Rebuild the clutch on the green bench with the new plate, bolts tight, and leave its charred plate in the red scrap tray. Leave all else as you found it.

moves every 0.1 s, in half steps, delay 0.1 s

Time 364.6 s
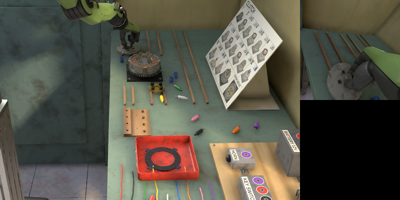C531 R480691683497599510572496569004t515534624i516561625m507544568r490541560e442616597

R499474498500504500500
R503466491502506499500m500500497r500501498
R509464474501512502500
R517460451501518502500
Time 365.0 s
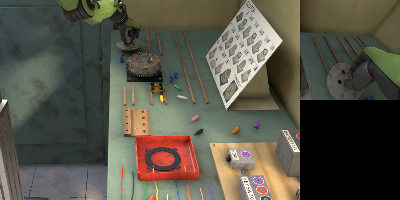C531 R480685682497599510575495566004t515534624i516561625m507544565r490542557e443617594

R524454430501524502500m500501498r500501499
R530450413500530500500
R533450407500534500500
R533456404501534497500
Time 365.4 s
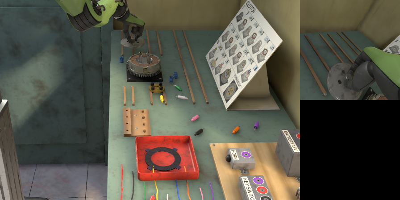C531 R487674665499599511588495548004t515534624i516561625m507545562r490543556e453616574

R534464401499536496500
R533474400498538497500
R534480401498538494500
R530488413498534494500
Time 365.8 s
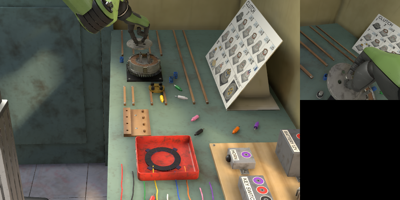C531 R493669647505599511596493527004t515534624i516561625m507545562r490543556e461611563

R525494431499528496500
R515502455501520497500
R508510477500514500500
R503516491499508503500
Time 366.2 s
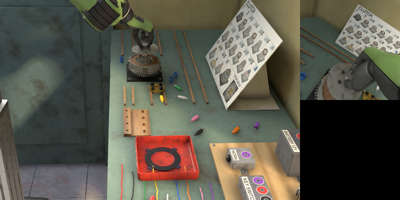C531 R498668634509599510599490509004t515534624i516561625m507545562r490543556e466605554

R501516497
R500510500
hold
R498500501500500500500
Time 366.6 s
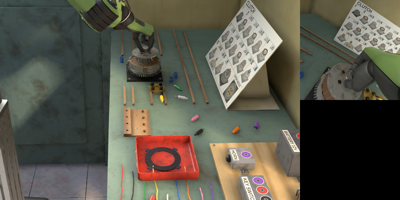C531 R498671633508599510599491507004t515534624i516561625m507545562r490543556e465606555

hold
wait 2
R499500498
R499502498
R497504499501502502500
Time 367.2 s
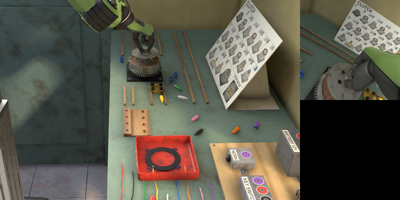C531 R498671633508599510599492507004t515534624i516561625m507545562r490543556e465607554

R497504499
R497506499
R497508499501500502500
R497508499
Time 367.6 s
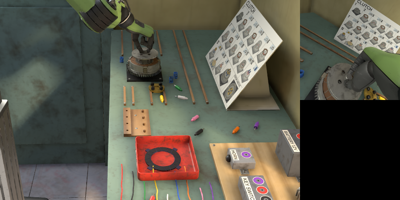C531 R498672633507599510600492506004t515534624i516562625m507545562r490543556e464607555

R500506500
R500504500t503513496
R500504500
R500502500500500500500
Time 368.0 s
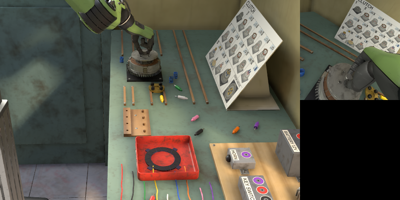C531 R498674633506599510600493506004t515534624i516561625m507545562r490543556e464608555

hold
hold
R500502500
R500506500
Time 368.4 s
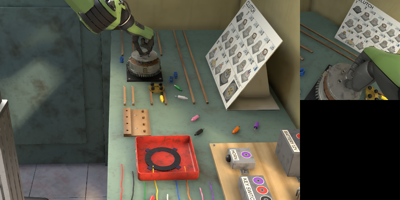C531 R498674633506599510600493506004t516534624i516561625m507545562r490543556e464608555

R500510500499500503500
R500514500
R500516500
R500514500499500503500
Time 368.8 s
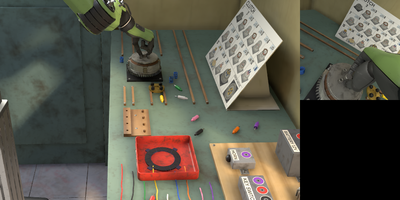C531 R498677633504599510600495506004t516534624i516561625m507545562r490543556e462609555

R500512500
R500508500
R500504500
hold
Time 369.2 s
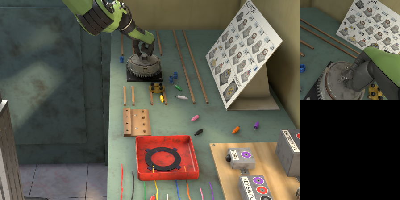C531 R498679633503599510600496506004t516534624i516561625m507545562r490543556e462610556

hold
R500500500t501510497i502491497
Rt500503499i500497499
Rt500499500i500501500
Rt500498500i500502500
Rt500497500i500503500
hold
Ri500501500
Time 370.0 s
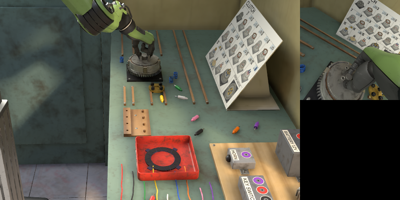C531 R498679633503599510600496506008t516531624i516565625m507545562r490543556e462610556

Rt500498500i500499500
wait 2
R500498500
R500494500
R500486500t501498500m500499502r500499502
R497476499499500496500t500498500i500501500m500499507r500499505
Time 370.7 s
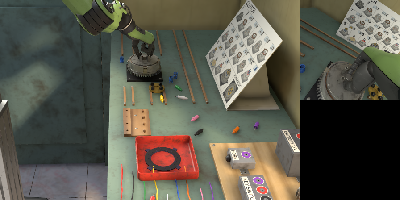C531 R498678633504599510600496506010t515529624i516564625m507545562r490543556e462609556

R497468499499498496500m500499509r500497506
R495466503497492495500i499502500r500498506
R492470510494484495500m499500505r500499505
R478482525489470498500
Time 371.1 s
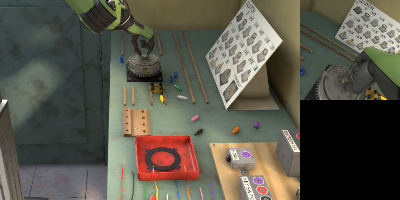C531 R497672634507599509599492510012t516528624i515566625m507544571r490540563e465607555

R462494541487456499500
R445506558486442500500m500500501r500500501
R435514567483432497500m500500501
R433532568482426495500
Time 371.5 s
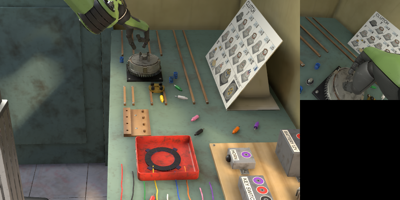C531 R489671642506600501590494543012t516528624i515567625m506543573r490540565e460611558

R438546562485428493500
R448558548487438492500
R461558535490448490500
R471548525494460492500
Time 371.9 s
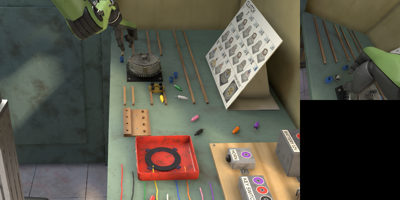C531 R478679653512599495563496577012t516528624i515567625m506543574r490540566e452617563

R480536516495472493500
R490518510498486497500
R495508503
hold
